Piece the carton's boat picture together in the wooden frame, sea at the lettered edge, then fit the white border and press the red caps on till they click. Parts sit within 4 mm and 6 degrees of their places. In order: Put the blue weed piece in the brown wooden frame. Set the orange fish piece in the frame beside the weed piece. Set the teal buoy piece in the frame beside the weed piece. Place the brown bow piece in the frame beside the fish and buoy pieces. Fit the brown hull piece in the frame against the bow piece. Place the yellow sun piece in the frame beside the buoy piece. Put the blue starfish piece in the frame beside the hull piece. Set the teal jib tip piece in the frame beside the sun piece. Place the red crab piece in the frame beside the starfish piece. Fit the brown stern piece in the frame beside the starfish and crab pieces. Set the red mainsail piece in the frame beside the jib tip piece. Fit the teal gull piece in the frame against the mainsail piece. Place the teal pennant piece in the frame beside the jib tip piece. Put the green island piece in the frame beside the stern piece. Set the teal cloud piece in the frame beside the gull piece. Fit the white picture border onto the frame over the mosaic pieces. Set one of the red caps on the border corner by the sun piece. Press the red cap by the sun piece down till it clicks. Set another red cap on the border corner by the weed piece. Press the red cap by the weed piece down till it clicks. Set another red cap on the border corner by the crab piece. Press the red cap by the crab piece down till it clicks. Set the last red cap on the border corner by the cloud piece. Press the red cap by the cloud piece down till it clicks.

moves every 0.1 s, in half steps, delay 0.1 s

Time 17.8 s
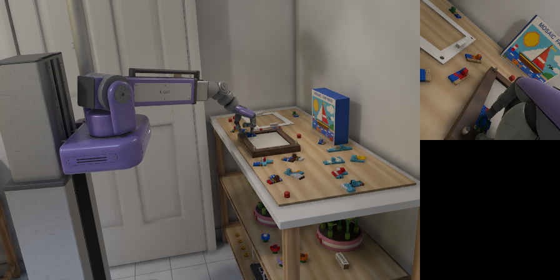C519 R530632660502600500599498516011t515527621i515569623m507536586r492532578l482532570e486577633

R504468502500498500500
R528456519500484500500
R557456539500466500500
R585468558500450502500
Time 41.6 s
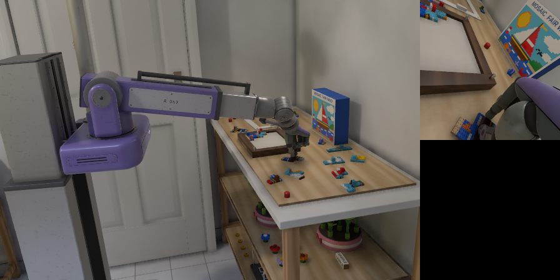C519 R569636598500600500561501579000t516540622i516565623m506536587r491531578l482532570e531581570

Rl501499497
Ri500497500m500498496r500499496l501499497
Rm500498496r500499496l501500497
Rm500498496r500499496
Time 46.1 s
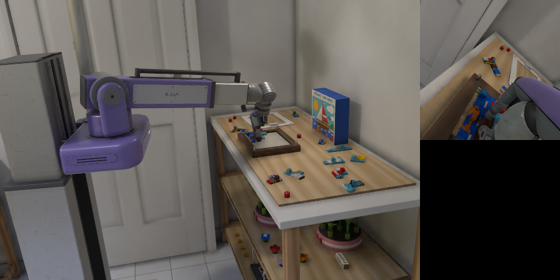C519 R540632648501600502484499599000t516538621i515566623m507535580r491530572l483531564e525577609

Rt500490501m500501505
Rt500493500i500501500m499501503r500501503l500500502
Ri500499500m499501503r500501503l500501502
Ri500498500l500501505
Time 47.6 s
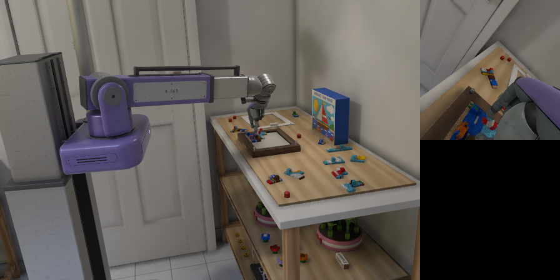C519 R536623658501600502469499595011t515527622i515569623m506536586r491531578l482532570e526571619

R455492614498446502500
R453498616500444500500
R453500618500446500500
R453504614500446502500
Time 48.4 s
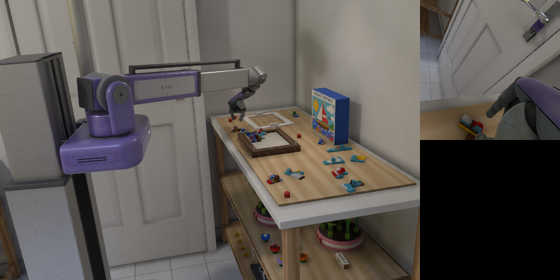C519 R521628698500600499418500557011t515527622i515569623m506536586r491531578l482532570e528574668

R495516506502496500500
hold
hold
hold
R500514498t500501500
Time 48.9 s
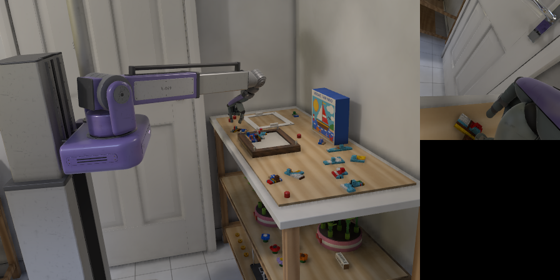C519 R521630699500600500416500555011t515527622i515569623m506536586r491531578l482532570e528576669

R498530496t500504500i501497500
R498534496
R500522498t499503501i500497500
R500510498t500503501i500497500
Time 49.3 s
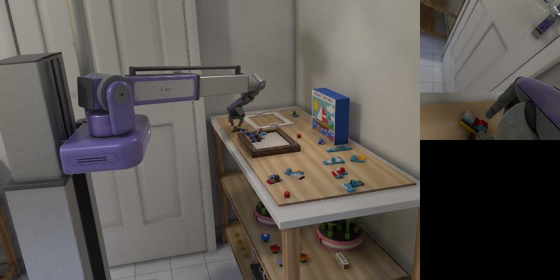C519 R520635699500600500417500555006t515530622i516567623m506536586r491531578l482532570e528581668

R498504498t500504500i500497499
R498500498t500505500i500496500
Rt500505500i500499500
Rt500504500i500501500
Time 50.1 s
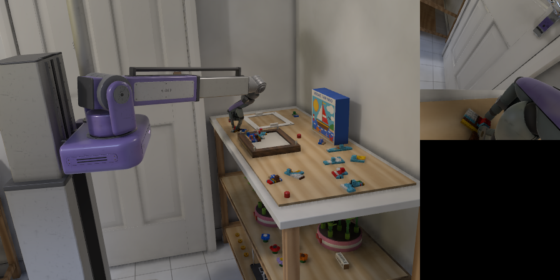C519 R521637699500600500417500555000t515538622i516563622m506536586r491531578l482532570e528582669

Rt500504498i500496499m500499497r500499496l501500498
Rm501498496l501499497
Rm501498496r500499496l501499497
Rm500498496r500499496l501500497
R500490498
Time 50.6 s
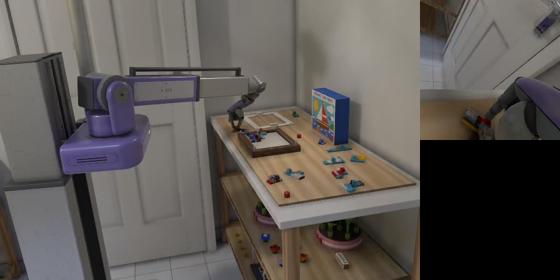C519 R521637699500600500417500555000t515539622i516562622m507535583r492530575l483531566e528582668

R500476498m500499496r500499496
R503456488500510500500
R509438473500528500500
R518436456500548500500
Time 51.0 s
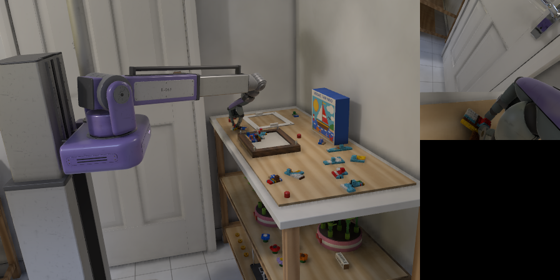C519 R521633698500600500418500557000t515539622i516562622m506534580r492530572l483531564e528579668

R523454444500562500500
R528474438500568500500
R528486436500572500500
R528492434500572500500
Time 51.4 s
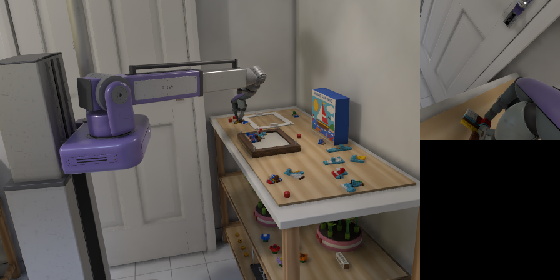C519 R526623687500600500450500587000t515539622i516562622m507534579r492529572l483531564e524570646

R528496434500572500500
R528498436500572498500
R526500436500572498500
R526498434500572498500
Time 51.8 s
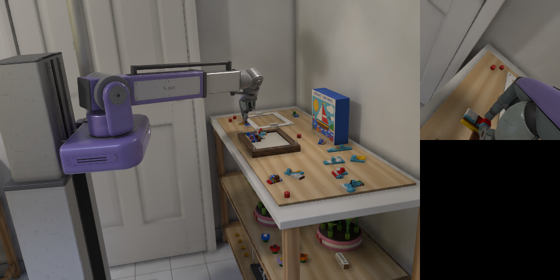C519 R532623675499600500497500600000t515539622i516562622m507534579r492529572l483531564e515570630

R528498434500572498500
R528498436500572498500
R528498436500572498500
R528498434498572498500
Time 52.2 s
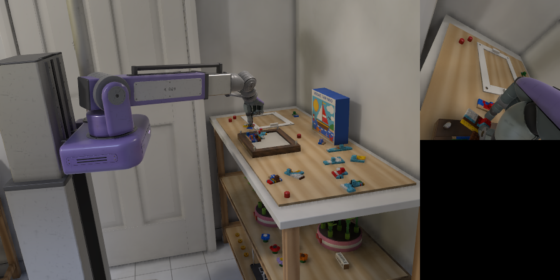C519 R536623664499600501539499592000t515539622i516562622m507534579r492529572l483531564e509570621

R528500434498572500500
R528502436498572500500
R528504436498572498500
R528508438498570498500
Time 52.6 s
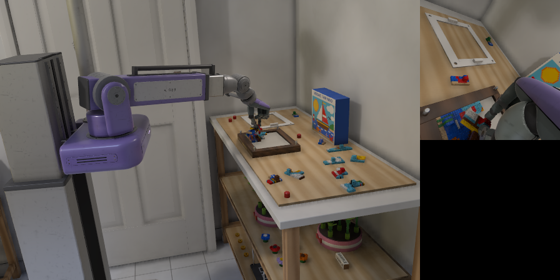C519 R543623650499600501582500557000t515539622i516562622m507534579r492529572l483531564e501570615

R526514442498564498500
R520522454498552500500
R513526469496534500500
R507524485498516500500
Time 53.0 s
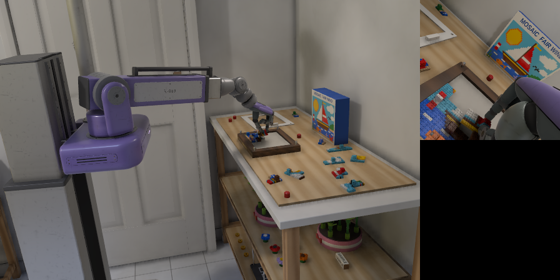C519 R547626640500600501597500524000t515539622i516562622m507534579r492529572l483531564e500572614

hold
R500504498498502500500
hold
hold
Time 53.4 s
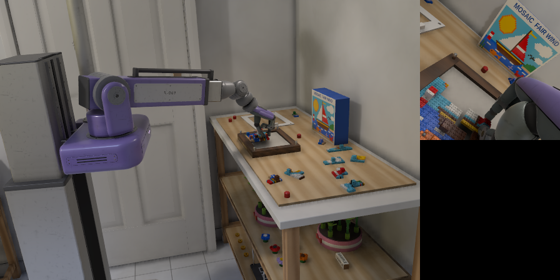C519 R548629638500600500599500516000t515539622i516562622m507534579r492529572l483531564e501574615

R498502500498502502500
R496504500495504506500
R498508500
R498510500
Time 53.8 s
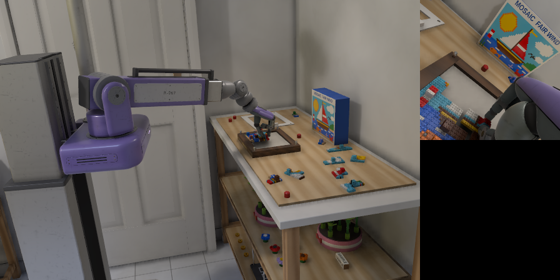C519 R547630639499600499599502515000t515539622i516562622m507534579r492529572l483531564e501574617

R498510500
R498508500
R496504502
R494502501
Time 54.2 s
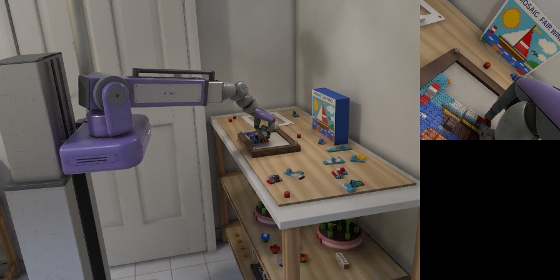C519 R547632639498600498599503514000t515539622i516562622m507534579r492529572l483531564e501576617

R494500501
R496498500
hold
hold
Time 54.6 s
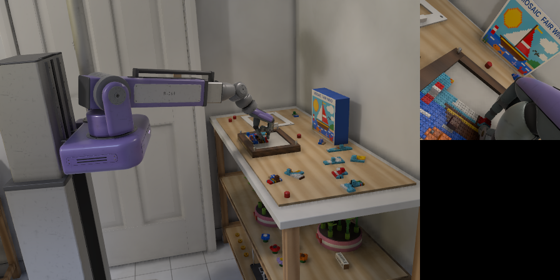C519 R547632639498600498599503514000t515539622i516563622m507534579r492529572l483531564e501576618

hold
Rt500502500i500498500r500500499l501500500
Rt500499500i500499500r500500499l500500499
Ri500501500r499500500l500500501
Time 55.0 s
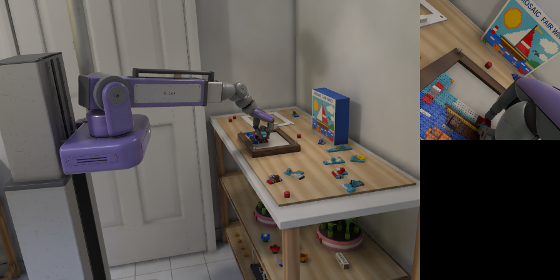C519 R546632639498600498599503514000t515539622i516563622m507534579r492529572l483531564e501576618

Rr499500500l500500501
Rt500499500i500501500r500500501
Rt500498500i500501500r501500500
Rt500496500i500504500
Ri500503500r500500499
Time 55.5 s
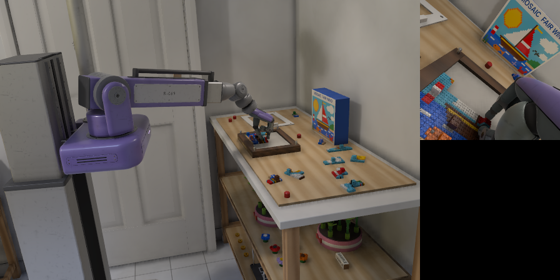C519 R546632639498600498599503514000t515537622i516565622m507534579r492530572l482531564e501576618

Rt500495500i500504500m500501503r500500501l500500502
Rt500493500i499504500r499501503
Rt500493500m500501505l500501502
Rm500501503r499501503l500501502
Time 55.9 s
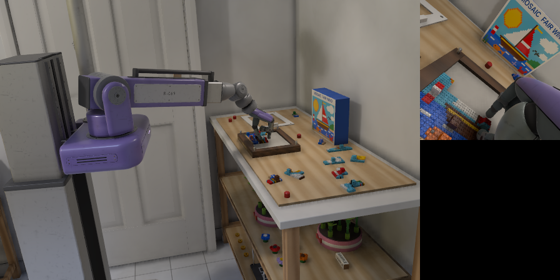C519 R546632639498600498599503514005t515531622i515569622m507534581r492530574l482531565e501576618

Rm500501503r500501503l500501502
Ri500499500m500501503l500501502
Rl500501504
Ri500498500l500500503
hold
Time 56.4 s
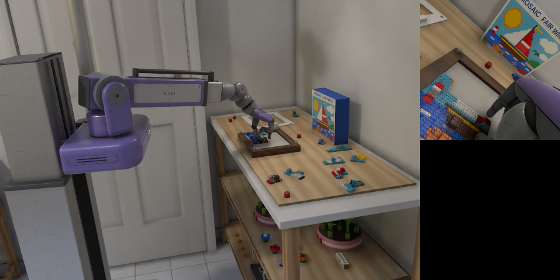C519 R546632639498600498599503514011t515527622i515569622m507536587r491531578l482532570e501576618

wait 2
R500484498
R502470496500498500500
R522458482502492500500
R546454464502482500500
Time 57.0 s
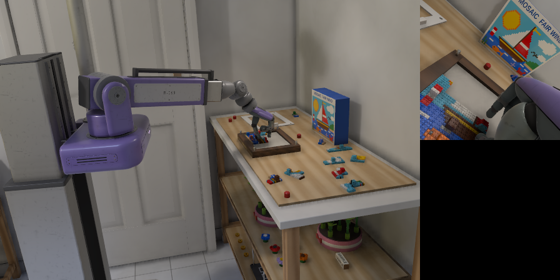C519 R547629639498600498599503515011t515527622i515569622m507536587r491531578l482532570e502572616

R573464445500472500500
R593478430500466498500
R602494423502462498500
R602496421502462498500
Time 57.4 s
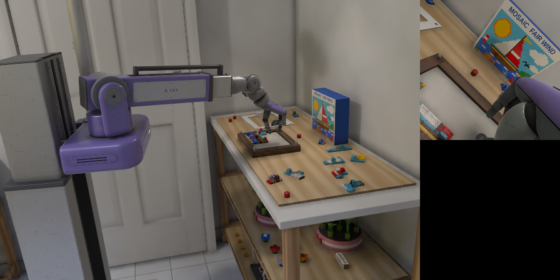C519 R562623628498600498594503534011t515527622i515569622m507536587r491531578l482532570e518569602

R602498421500460498500
R602498423500462498500
R602498423502462498500
R600498423502462498500
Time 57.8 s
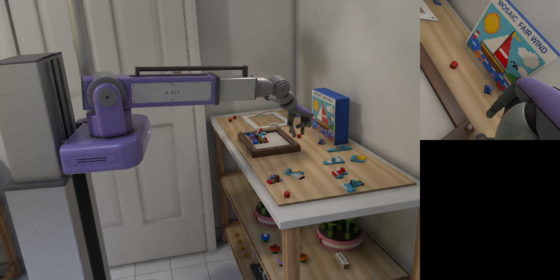C519 R580623615499600499583502555011t515527622i515569622m507536587r491531578l482532570e535569590

R602498421500460498500
R602498421500460498500
R602500423500460498500
R597504425502462498500
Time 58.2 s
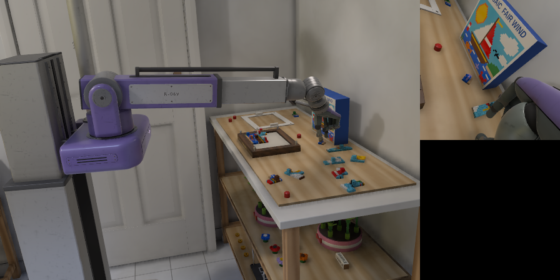C519 R602623598500600499563501577011t515527622i515569622m507536587r491531578l482532570e566570569

R589516432502466500500
R574526443500472500500
R548532462500482500500
R520528482
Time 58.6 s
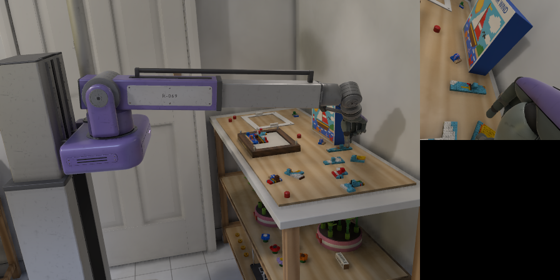C519 R619627585499600500545500589011t515527622i515569622m507536587r491531578l482532570e586574557

R503516492500498500500
R498504498
hold
hold
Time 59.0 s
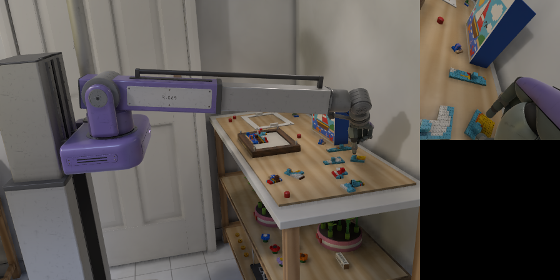C519 R621630584499600500543500590011t515527622i515569622m507536587r491531578l482532570e587577556

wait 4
R498496500
hold
hold
hold
R498514498500500498500t500503500i500502500
R498530500t500504500i500500501
R498534500
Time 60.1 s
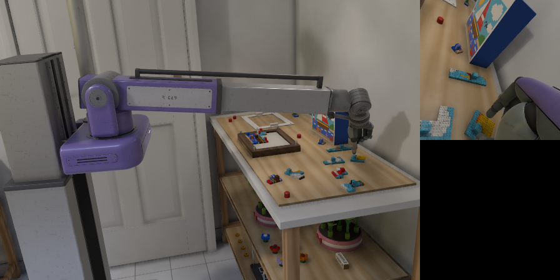C519 R621632584500600500543500590010t515528622i515570622m507536587r491531578l482532570e587579556

R500524500t500504500i500498500
R498510498i500495499
R498502498t500503500i501495499
Rt500503500i500498500
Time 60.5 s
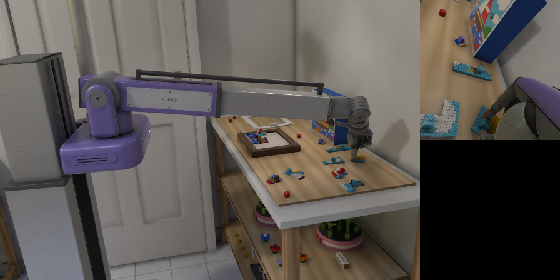C519 R621636584500600500543500590004t515532622i515567623m507536587r491531578l482532570e587582557

Rt500503500i500501500
Rt500503500i500501500
Rt500503500i500499500
Rt500503500i500501500
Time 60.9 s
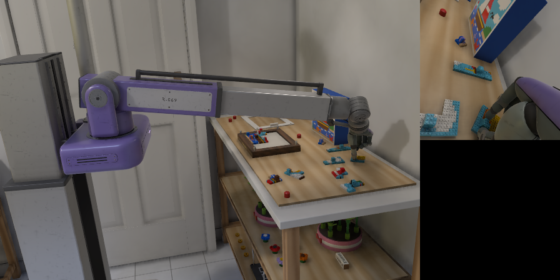C519 R621636584500600500543500590000t515536622i515565622m507536587r491531578l482532570e587582556

Rt500503500i500499500
Rt500503500i500499500
Rt500503500i500499500
Rt499504500i500498500
hold
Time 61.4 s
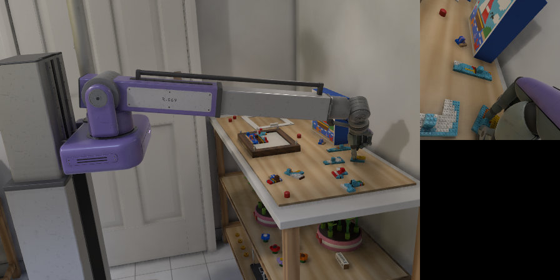C519 R621636584500600500543500590000t515539622i515565623m507536587r491531578l482532570e587582556

Rt500501499i500502500
Rt500505498i500498500m500499498r500499498l501500499
Rm500498496r500499496l501500497
Rm500498496l501499497
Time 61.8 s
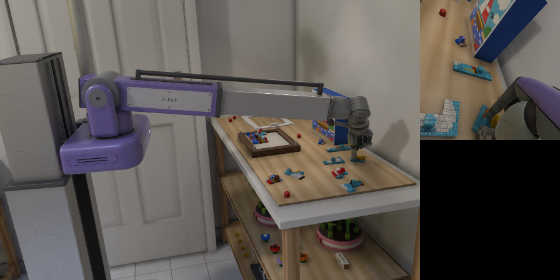C519 R621636584500600500543500590000t515540622i515565623m507536586r492531578l482532569e587582556

Ri500497499m500498496r500499496l501499497
Rt500505498i500497499m500498496r500499496l501500497
Rm500498496r500499496
Rm500498496
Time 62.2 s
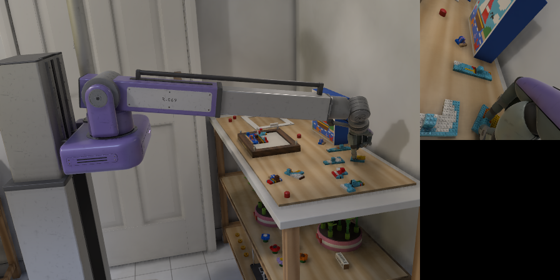C519 R621636584500600500543500590000t515540622i516564622m506535583r492530573l483531564e587582556

Rm500498496r500500497
R498484500m500499496
R496468502500502500500
R486444517500516500500
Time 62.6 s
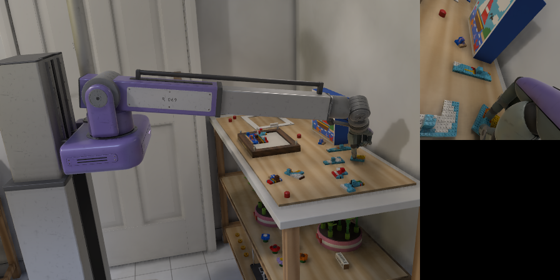C519 R621634584500600500543500590000t515540621i515564622m506534580r492530571l483531564e587580557

R473430534500532500500
R455442554500550500500
R443462569500562500500
R439484577500568500500
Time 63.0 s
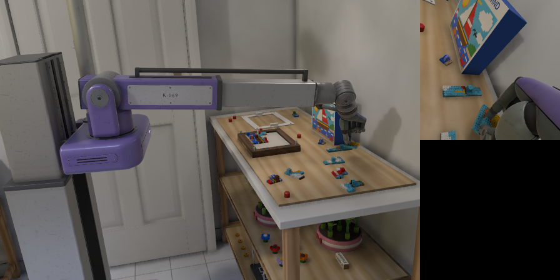C519 R613624594500600500568500573000t515540621i515564622m506534580r492530571l483531564e572571568

R441492577500570498500
R441498575500570498500
R439498577500570500500
R438498579500570500500
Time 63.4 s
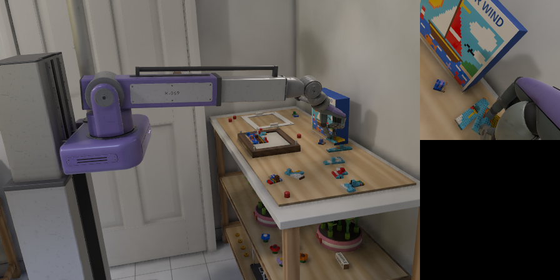C519 R603623607500600500592500539000t515540621i515564622m506534580r492530571l483531564e557570584

R439496577500572500500
R439498577500572500500
R441498575500572500500
R441498577500572500500
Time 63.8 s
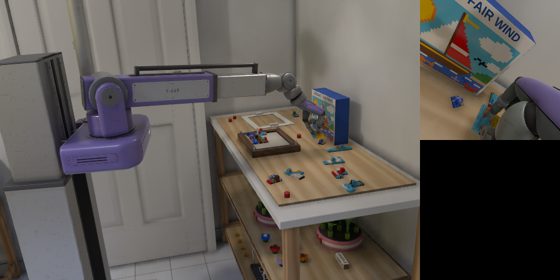C519 R590623625500600500599500486000t515540621i515564622m506534580r492530571l483531564e540570614

R441498575500572500500
R441498575500570500500
R441498575500570502500
R441498577500572502500
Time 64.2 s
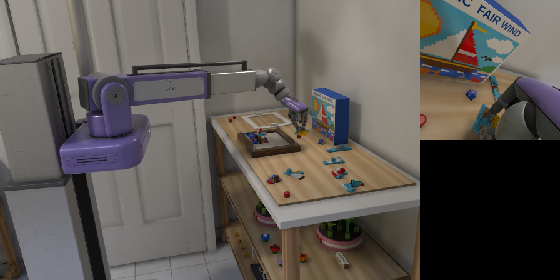C519 R580623638501600500585499447000t515540621i515564622m506534580r492530571l483531564e534570632

R441498577500572502500
R441500577500572502500
R441504575502570502500
R445510569502566504500
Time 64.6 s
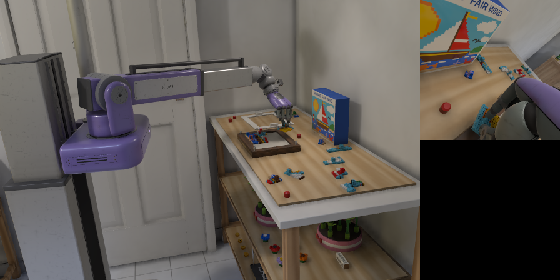C519 R569623654502600500550499413000t515540621i515564622m506534579r492530571l483531564e532570656

R450516562500558504500
R466524541500540504500
R482526522500522504500
R493518505502510504500
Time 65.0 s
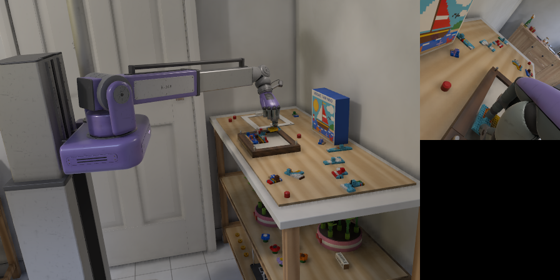C519 R560627665501600499517499402000t515540621i515564622m506534579r492530571l483531564e534574674

R498506502
hold
hold
R498498498
R498500498500498500500
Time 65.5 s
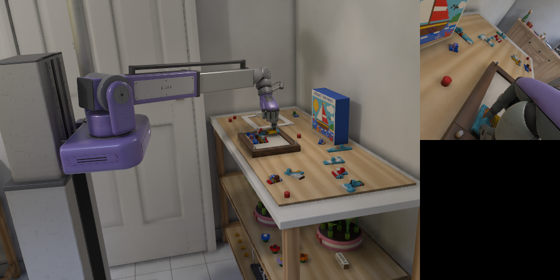C519 R560628665500600500516500401000t515540621i515564622m506534579r492530571l483531564e535575674

R498502500502494502500
R498504502502492504500
R498508500
R500510498
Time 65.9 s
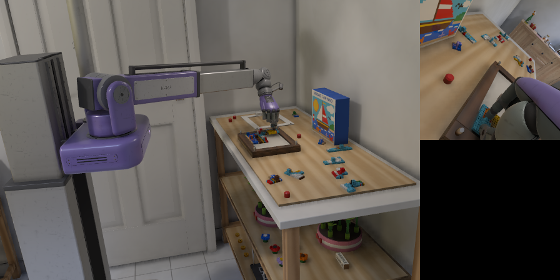C519 R560629666498600500519501402000t515540621i515564622m506534579r492530571l483531564e534575674

R500510498
R500506500
R500502504
hold
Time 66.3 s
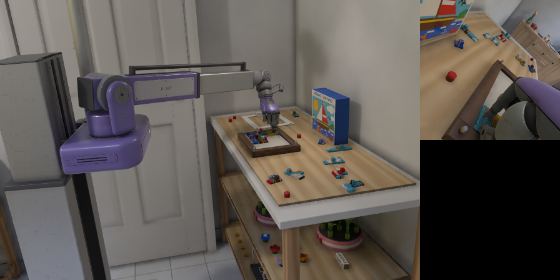C519 R560631666498600500519501402000t515540621i515564622m506534579r492530571l483531564e535577674

hold
hold
Rt500502500i500498500r500500499
R498496500t500499500i500499500m500500501r500499500
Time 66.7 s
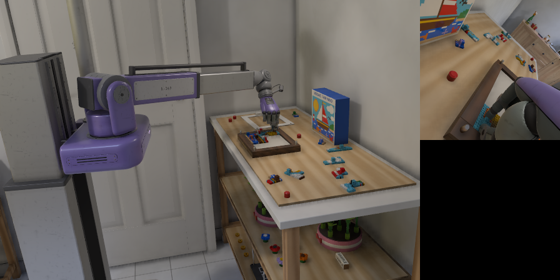C519 R560632666498600500519501402000t515541621i515565622m506534579r492530571l483531564e535577674

Ri500501500m500500501r499500500
Rm500500499r500500499
Rt500499500i500501500m500500499r500500499
Ri500502500
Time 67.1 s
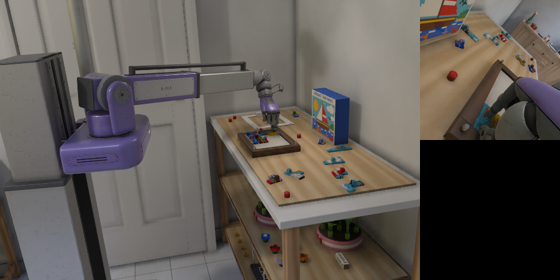C519 R560631666498600500519501402000t515539622i515566622m506535579r492530572l483531564e535577675

Rt500496500i500504500
hold
Rt500496500i500503500m500500502r500500501l500500501
Rt500493500i500503500m500501503r500501503l500500502
